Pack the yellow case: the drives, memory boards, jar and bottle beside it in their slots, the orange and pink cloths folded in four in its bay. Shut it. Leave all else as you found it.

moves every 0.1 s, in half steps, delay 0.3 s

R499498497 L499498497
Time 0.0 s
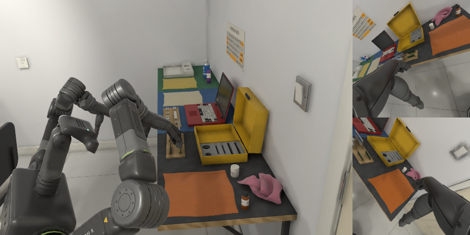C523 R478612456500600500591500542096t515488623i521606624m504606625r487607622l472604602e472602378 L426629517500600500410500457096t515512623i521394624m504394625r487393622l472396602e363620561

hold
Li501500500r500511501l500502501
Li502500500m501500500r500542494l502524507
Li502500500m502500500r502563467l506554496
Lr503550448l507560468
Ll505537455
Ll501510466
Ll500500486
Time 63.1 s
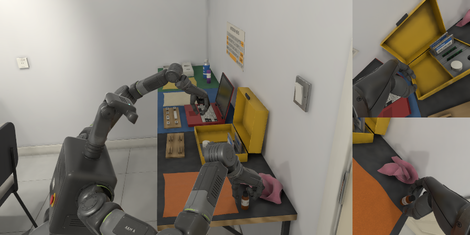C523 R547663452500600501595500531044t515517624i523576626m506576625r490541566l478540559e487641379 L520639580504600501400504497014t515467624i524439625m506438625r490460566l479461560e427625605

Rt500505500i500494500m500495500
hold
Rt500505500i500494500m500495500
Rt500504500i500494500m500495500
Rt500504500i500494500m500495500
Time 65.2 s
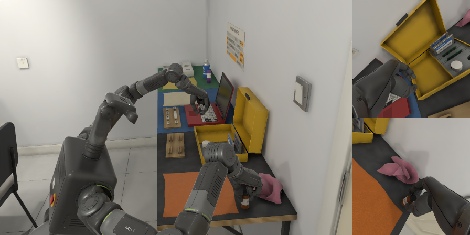C523 R547662452500600501595500530017t514528625i524559626m507560625r491540562l479540555e487641379 L520639580504600501400504497014t515467624i524439625m506438625r490460566l479461560e427625605

R478450566498490499500e523460544
R471462594498488499500
R467480609500486500500r500501498l500501498
R464492617500486500500
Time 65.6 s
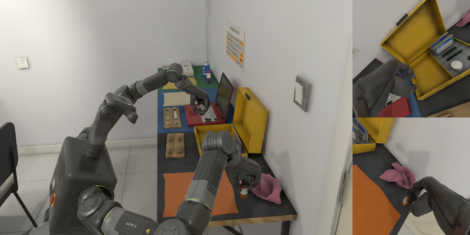C523 R546653457500600501595500533017t514528625i524559626m507560625r490541558l478541553e489637383 L520638580504600501400504497014t515467624i524439625m506438625r490460566l479461560e427625605

R464498617500486500500
R463496619501486498500
R463496619503486499500
R463498619502486501500e524478591
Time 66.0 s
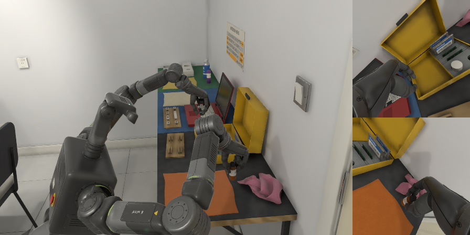C523 R539649478500600500591500541017t514528624i524559626m507560625r490542556l478542551e495631395 L520639580504600501400504497014t515467624i524439625m506438625r490460566l479461560e427625605

R464498617500488500500e518476595
R465498619500488500500e515480603
R464500617501486498500e509484601
R468504601503488499500
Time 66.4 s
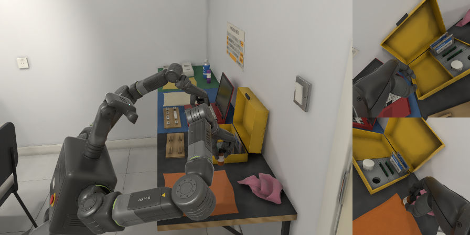C523 R532649502500600500587500550017t514528624i524559626m507560625r490542556l478542551e501627412 L520639580504600501400504497014t515467624i524439625m506438625r490460566l479461560e427625605

R476510576503490499500
R487512544502494501500t503513497i498492497r499501499
R494514519
R497510503
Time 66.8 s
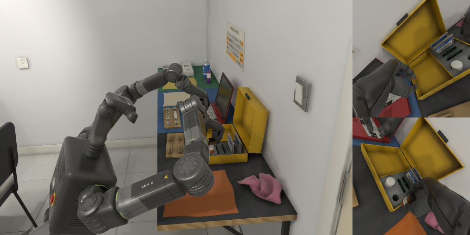C523 R526650524500600500582500557017t514528624i524559626m507560625r490542556l478542551e503622431 L519639580504600500400504497014t515467624i524439625m506438625r490460566l479461560e427624605

R499506497
Rt502512497m499496498
hold
hold
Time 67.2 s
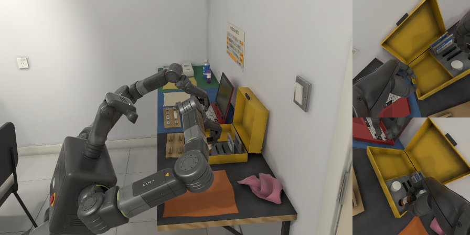C523 R524653528500600500581500558017t515528625i524559626m507560625r490543556l478542551e503624436 L520639580504600500400504497014t515467624i524439625m506438625r490460566l479461560e427625605

hold
hold
R500498496
R499498493
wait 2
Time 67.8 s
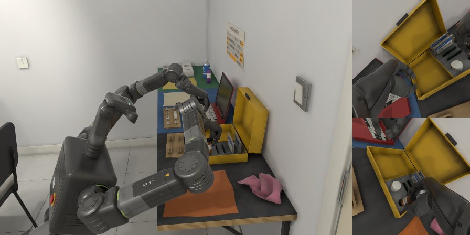C523 R525653528500600501581500558017t515528625i524559626m506560625r490543556l478542551e503624436 L520639580504600500400504497014t515467624i524439625m506438625r490460566l479461560e427625605

hold
R498500499t501512497m500497499
R498502499501500503500
R497506501505500504500
R497508501506500507500
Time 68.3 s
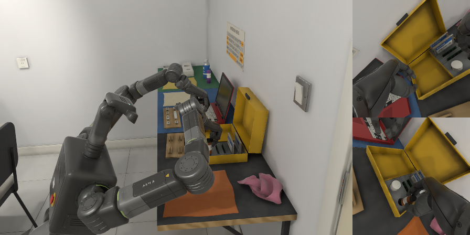C523 R525653527500600501581500558017t515528625i524559626m506560625r490543556l478542551e503624435 L520639580504600500400504497014t515467624i524439625m506438625r490460566l479461560e427625605

R498510499
R498510499503498503500
R498510499
R499510497
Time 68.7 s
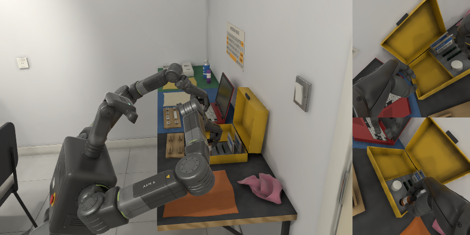C523 R524654528497600503581501558017t514528624i524559626m506560625r490543556l478542551e504625435 L520639580504600500400504497014t515467624i524439625m506438625r490460566l479461560e427625605

R499512497
R499512497
R499510497
R499504497t501506499i499496499m500498500
